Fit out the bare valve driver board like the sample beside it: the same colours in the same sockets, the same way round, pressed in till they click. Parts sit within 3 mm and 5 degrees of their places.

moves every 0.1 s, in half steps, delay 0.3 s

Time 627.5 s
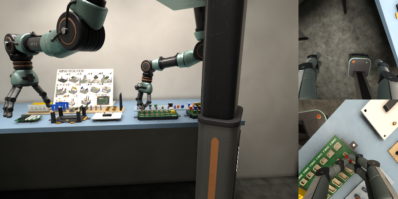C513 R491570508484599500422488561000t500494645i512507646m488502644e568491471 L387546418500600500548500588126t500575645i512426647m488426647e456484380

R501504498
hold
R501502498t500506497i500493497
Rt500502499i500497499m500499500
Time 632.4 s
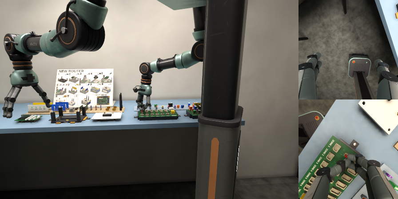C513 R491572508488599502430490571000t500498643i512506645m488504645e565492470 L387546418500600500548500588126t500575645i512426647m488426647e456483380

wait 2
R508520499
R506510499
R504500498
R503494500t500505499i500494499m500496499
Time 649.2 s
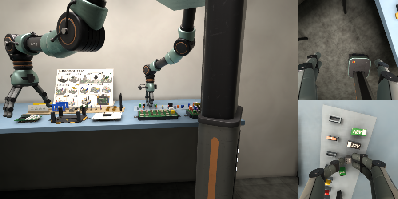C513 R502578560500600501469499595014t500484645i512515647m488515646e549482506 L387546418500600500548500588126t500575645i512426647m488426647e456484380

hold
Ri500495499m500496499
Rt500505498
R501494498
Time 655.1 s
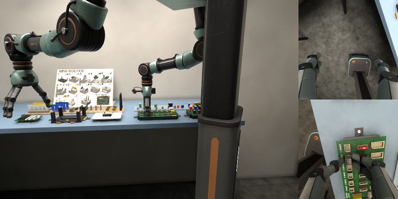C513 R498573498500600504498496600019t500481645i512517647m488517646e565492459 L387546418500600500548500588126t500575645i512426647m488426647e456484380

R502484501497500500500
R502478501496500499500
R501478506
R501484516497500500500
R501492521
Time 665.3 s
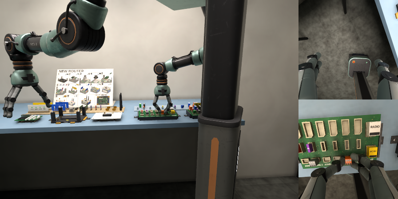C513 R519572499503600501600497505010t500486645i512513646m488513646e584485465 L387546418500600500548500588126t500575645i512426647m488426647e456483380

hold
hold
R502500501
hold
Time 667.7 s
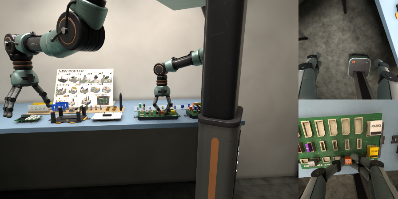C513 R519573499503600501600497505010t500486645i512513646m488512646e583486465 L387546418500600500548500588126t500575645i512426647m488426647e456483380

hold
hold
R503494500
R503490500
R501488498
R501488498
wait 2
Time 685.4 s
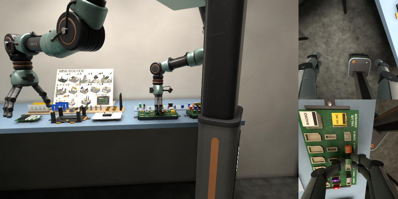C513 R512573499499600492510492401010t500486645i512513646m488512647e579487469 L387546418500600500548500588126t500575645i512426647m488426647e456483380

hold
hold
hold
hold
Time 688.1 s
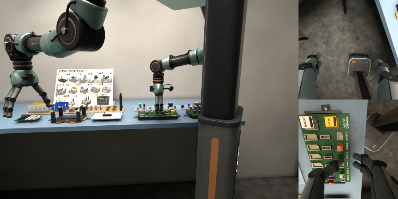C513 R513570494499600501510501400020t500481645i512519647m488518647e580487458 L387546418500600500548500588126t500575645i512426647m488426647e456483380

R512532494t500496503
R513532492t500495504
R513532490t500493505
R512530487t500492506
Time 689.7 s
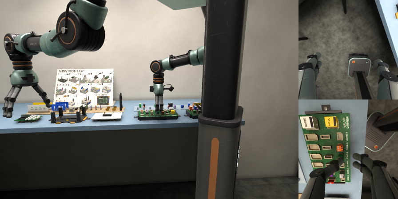C513 R513569494499600503510503401022t500480647i512519647m488518647e580487457 L387546418500600500548500588126t500575645i512426647m488426647e456483380

R502484537498518499500t500505498
R500492570500532500500t500506498
R499498600500546500500t500504498
R499498617499558502500
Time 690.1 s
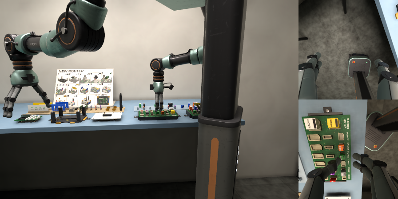C513 R513566496499600501507501400027t500475648i512519647m488518647e582486462 L386546418500600500548500588126t500575645i512426647m488426647e456484380

R500498623499564502500
R500498626500566500500
R498498622500566500500
R498498622502566501500
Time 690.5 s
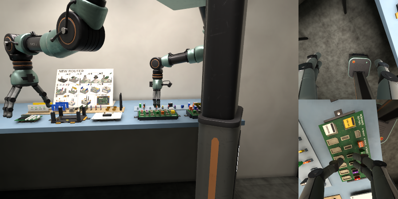C513 R512566517499600501471500404022t500480646i512519647m488518647e580484485 L387546418500600500548500588126t500575645i512426647m488426647e456483380

R498506614502560501500
R499520607502552501500
R501528578500538500500
R500524546500522500500
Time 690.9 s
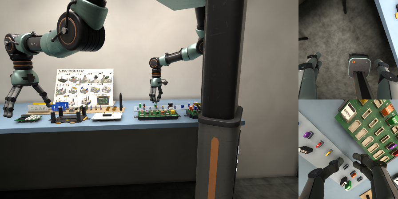C513 R512566543500600501431500428021t500480645i512519647m488518647e572481501 L387546418500600500548500588126t500575645i512426647m488426647e456484380

R500514520502510501500
R502504504
hold
hold
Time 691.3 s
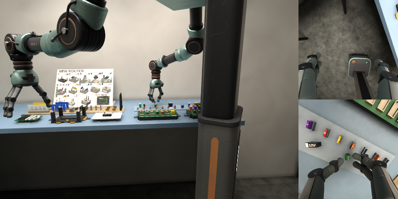C513 R511571558499600500415499447021t500480645i512519647m488518647e563480506 L386546418500600500548500588126t500575645i512426647m488426647e456484380

hold
hold
hold
hold
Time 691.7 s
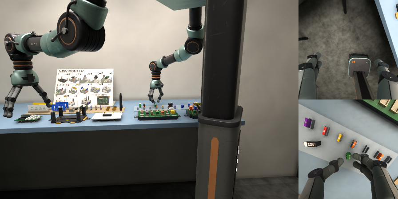C513 R512572558499600501415500447021t500480645i512519647m488518647e563481506 L387546418500600500548500588126t500575645i512426647m488426647e456484380

hold
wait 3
R501498496
hold
hold
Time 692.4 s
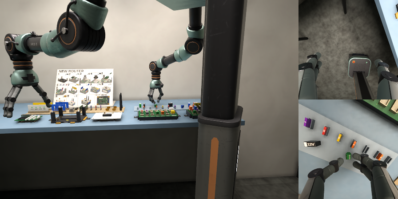C513 R512572558499600501415500447021t500480645i512519647m488518647e563481506 L387546418500600500548500588126t500575645i512426647m488426647e456484380

hold
R501500498501504498500
R501504498500506500500
R501512496500506500500
R501518496500506500500
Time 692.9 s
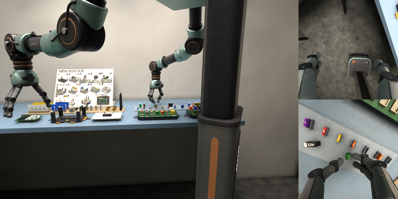C513 R512572558499600501415500447021t500480645i512519647m488518647e563481506 L387546418500600500548500588126t500575645i512426647m488426647e456484380

R500520497
R501516498t500504500i500496500m500495500
R501512498t500505500i500495500m500494500
R501506498i500495500
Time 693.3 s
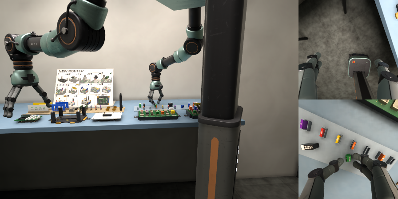C513 R512575558500600501413500451021t500480645i512519647m488518647e561482505 L387546418500600500548500588126t500575645i512426647m488426647e456484380

Rt500505500i500495500m500496500
Rt500503499i500498499m500497499
Rt500503499i500498499
Rt500505498i500497499m500495498
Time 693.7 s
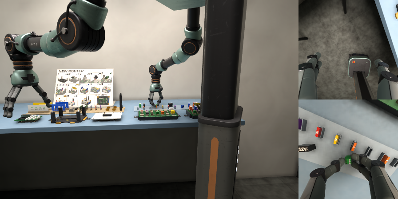C513 R511578558499600501413500451013t500484645i512514647m488514647e559482505 L387546418500600500548500588126t500575645i512426647m488426647e456484380

hold
hold
R501482498i500497499
R501462496500504500500
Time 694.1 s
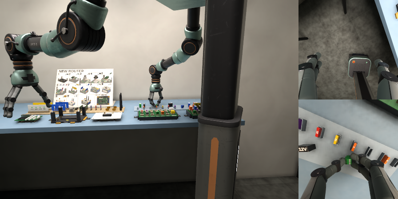C513 R512578558500600501413500451011t500485645i512513646m488513647e559482505 L387546418500600500548500588126t500575645i512426647m488426647e456484380

R498440489500514500500
R494428475500530500500
R484448445502556501500i500496499m500495499
R473474419502580501500t500506498m500494498
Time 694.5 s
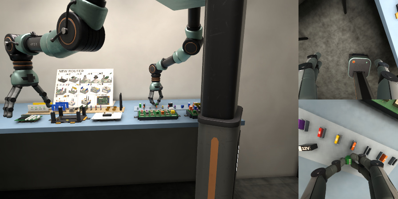C513 R511573558500600501412500453010t500486645i512513646m488513647e564481506 L387546418500600500548500588126t500575645i512426647m488426647e456484380

R466494396500592503500
R460496387500598503500
R458498377502604501500
R456500373502608501500
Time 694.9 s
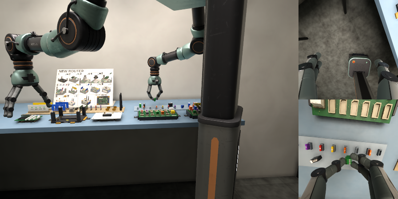C513 R508564546500600502400500495010t500486645i512513647m488513647e570483499 L387546418500600500548500588126t500575645i512426647m488426647e456484380

R457500372500610503500
R457500372502612504500
R462506388502602504500
R469518409500592503500
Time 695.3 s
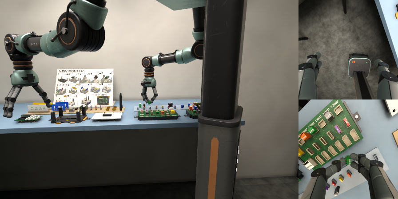C513 R499564520500600503423498564010t500486645i512513647m488513647e566491477 L387546418500600500548500588126t500575645i512426647m488426647e456484380

R481526443500566503500
R493528472499536502500
R500520493500514500500
hold
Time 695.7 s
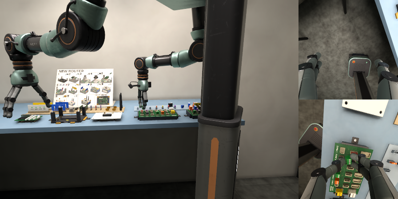C513 R491567499501600504482496598010t500486645i512513647m488513647e559493458 L387546418500600500548500588126t500575645i512426647m488426647e456484380

hold
hold
hold
hold
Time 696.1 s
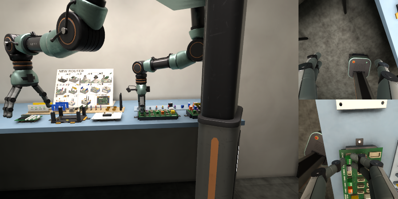C513 R490570497501600504493496600010t500486645i512513647m488513647e558493457 L387546418500600500548500588126t500575645i512426647m488426647e456484380

hold
hold
hold
hold
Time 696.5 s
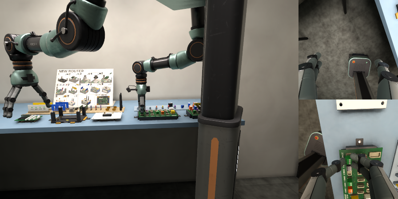C513 R490570497501600504493496600010t500486645i512513647m488513647e558493457 L387546418500600500548500588126t500575645i512426647m488426647e456484380

hold
R502500501
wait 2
R501498498
R501498498499498502500
R501500498499496502500
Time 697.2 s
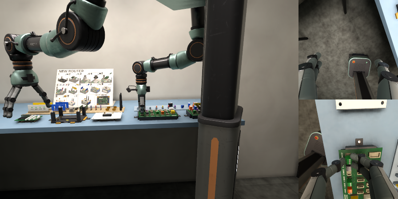C513 R490571497501600504493496600010t500486645i512513647m488513647e558493457 L387546418500600500548500588126t500575645i512426647m488426647e456484380

R502502501500494500500
R502502501501494498500
R500502500502496501500
R498504499
R501506498
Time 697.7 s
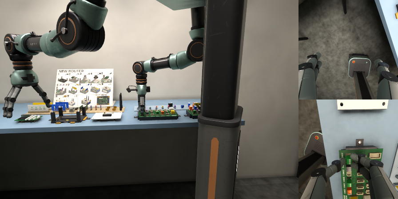C513 R490571497500600504489496599010t500486645i512513647m488513647e558493458 L387546418500600500548500588126t500575645i512426647m488426647e456484380

R502504501
hold
R503500500
hold
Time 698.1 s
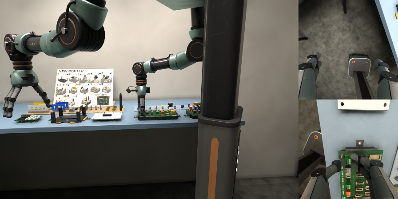C513 R490572497500600504488496599010t500486645i512513647m488513647e558493458 L387546418500600500548500588126t500575645i512426647m488426647e456484380

hold
R501500498
R501502498
hold
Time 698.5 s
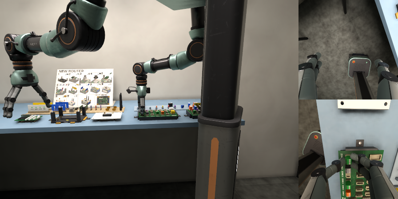C513 R490572497500600504488496599010t500486645i512513647m488512647e558493458 L387546418500600500548500588126t500575645i512426647m488426647e456484380

hold
hold
hold
hold
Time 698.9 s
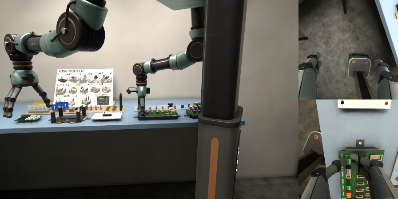C513 R490573497500600504488496599010t500486645i512513647m488512647e558493458 L387546418500600500548500588126t500575645i512426647m488426647e456484380

R502500501
hold
hold
hold
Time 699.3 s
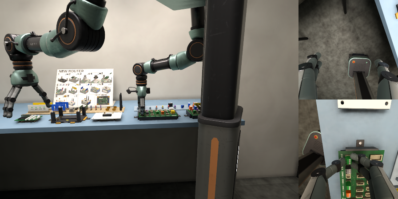C513 R490573497500600504488496599010t500486645i512513647m488512647e558493458 L387546418500600500548500588126t500575645i512426647m488426647e456484380

Rt500503499i500498499m500497499
Rt500501500i500499500m500499500
Rt500498500i500502500m500502500
Rt500497500i500503500m500503500
Rt500496500i500505500m500504500
R501498498m500504500
Rm500504500
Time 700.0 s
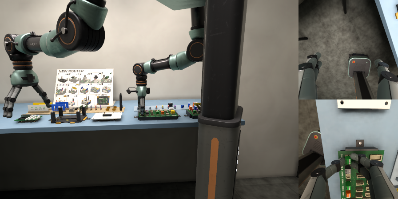C513 R490573498500600504488496599013t500484646i512514647m488514647e558493458 L387546418500600500548500588126t500575645i512426647m488426647e456484380

Ri500502500
hold
hold
R503496500
R503490500497500500500
